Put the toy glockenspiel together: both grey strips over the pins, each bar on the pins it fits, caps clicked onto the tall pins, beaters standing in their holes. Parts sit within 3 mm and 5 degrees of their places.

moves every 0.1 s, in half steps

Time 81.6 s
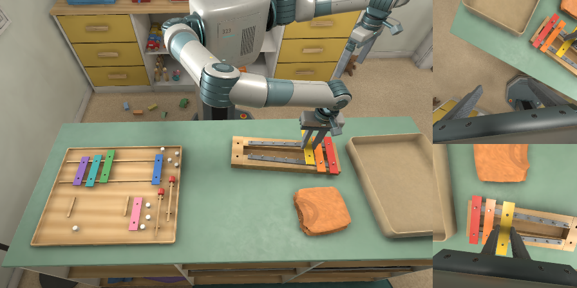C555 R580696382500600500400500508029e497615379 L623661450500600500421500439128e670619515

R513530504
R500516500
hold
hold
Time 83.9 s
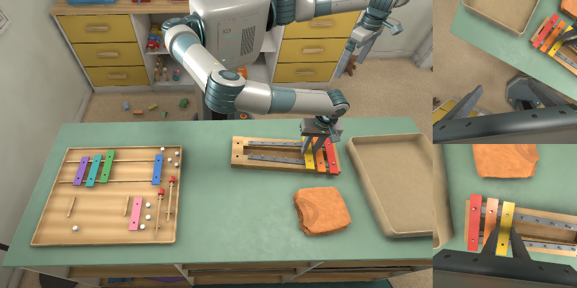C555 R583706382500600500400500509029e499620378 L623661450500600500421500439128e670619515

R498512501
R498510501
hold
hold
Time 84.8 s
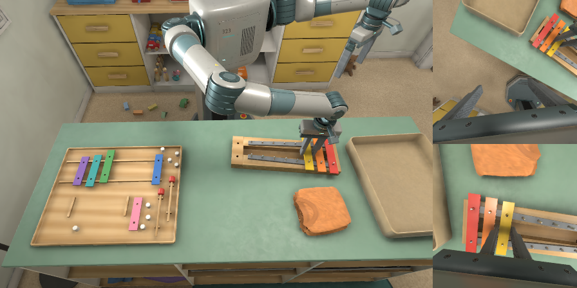C555 R583708382500600500400500509032e500621378 L623661450500600500421500439128e670619515

R484444499
R459426499
R422434497
R391456496500498500500
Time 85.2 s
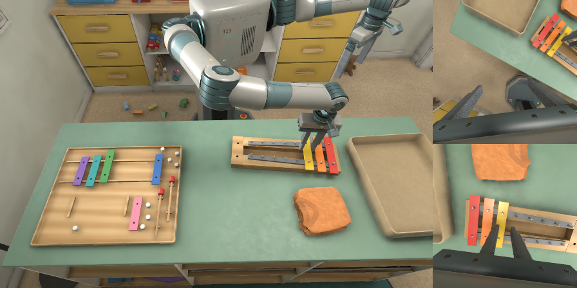C555 R578698382500600500400500509032e493615377 L623661450500600500421500439128e670619515

R369484494500498500506e382472470
R359496493
R356500494500498500500
R356500494
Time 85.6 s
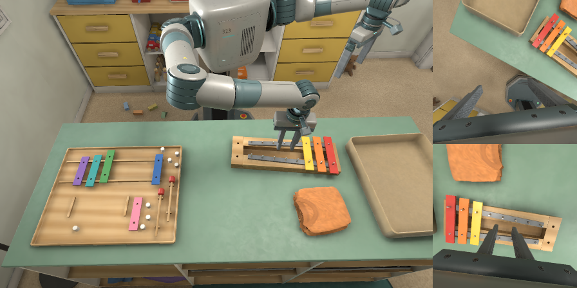C555 R555696381501600499400501508038e471610372 L623661450500600500421500439128e670619515

R356502494501496502500
R356502494
R356502494
R356502494e359504512
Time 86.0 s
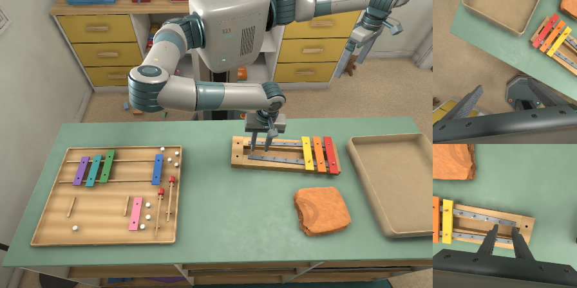C555 R531696380501600499400501506038e447610371 L623661450500600500421500439128e670619515

R356500494502498501500
R358500495
R358500495
R358502495499498502500
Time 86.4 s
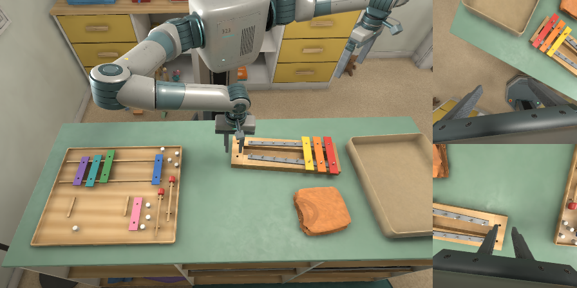C555 R506697379501600500400501505038e422612376 L623661450500600500421500439128e670619515

R358502495e364524553
R359502493499496502500e364524563
R359500493e370530571
R358500495e371536580
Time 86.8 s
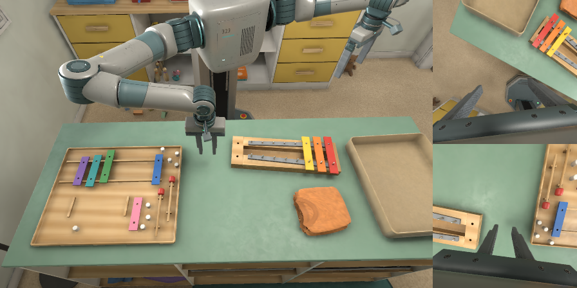C555 R482697377501600500400501503038e398617387 L623661450500600500421500439128e670619515

R360500495e378542586
R358500495499498502500e384546594
R358502495e393550598
R358502495499496502500
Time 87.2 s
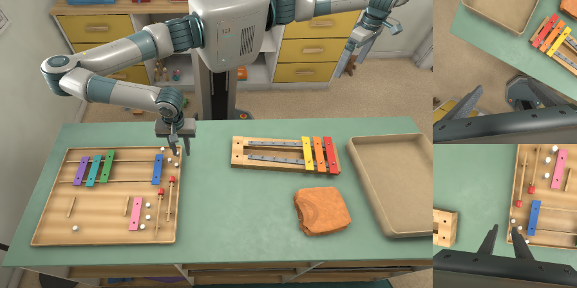C555 R458698376501600500400501502038e376625403 L622661450500600500421500439128e670619515

R360500494
R360500494
R360500494499498502500
R359500493
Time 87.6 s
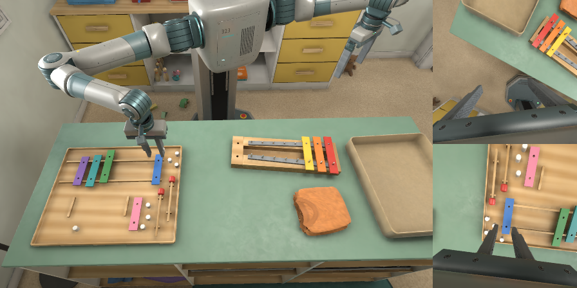C555 R434698375501600500400501501038e362636422 L622661450500600500421500439128e670619515

R359500493499498502500
R359500493e465552586
R359500493499498502500e471548579
R360500494e478544571
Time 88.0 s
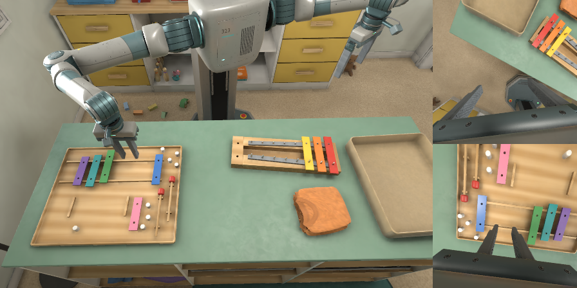C555 R409698374501600500400501499038e355645438 L622660450500600500421500439128e670619515

R365508493499498502500e486540558
R377522494
R404536495
R440548498
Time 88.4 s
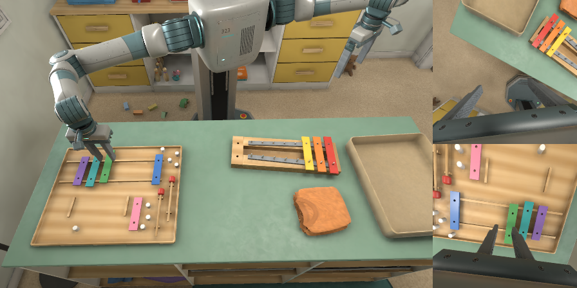C555 R388702373501600500400501498038e352652449 L622660450500600500421500439128e670619515

R473542499
hold
hold
hold
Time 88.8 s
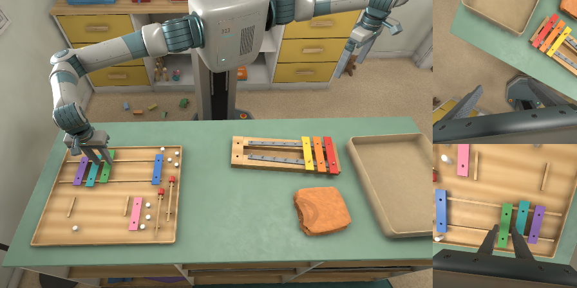C555 R384708373500600500400500498038e352652451 L622661449500600500421500439128e670619515

hold
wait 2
R503498503
hold
R503498503
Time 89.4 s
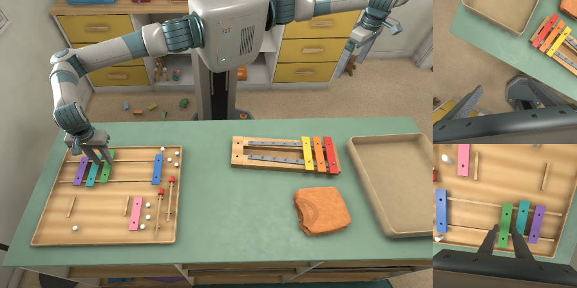C555 R385708373500600500400500499038e352652451 L622661449500600500421500439128e670619515

hold
hold
R499514502500498500500
R499528502
R499540504
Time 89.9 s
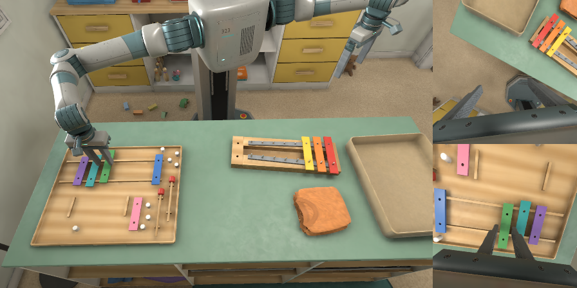C555 R385709373500600500400500498038e352652451 L622661450500600500421500439128e670619515

R499538502500498500500e499504502
R499526502e499504502
Re500504500
hold
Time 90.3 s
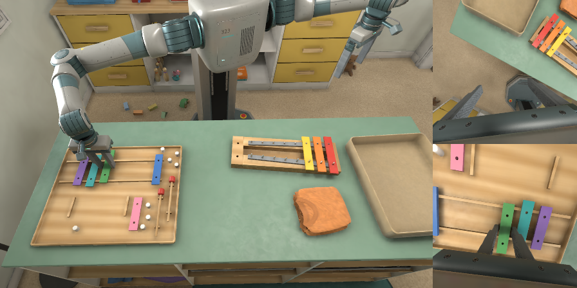C555 R385715373500600500400500497038e352653451 L622661449500600500421500439128e670619515

hold
hold
R501498502499500502485
hold
hold
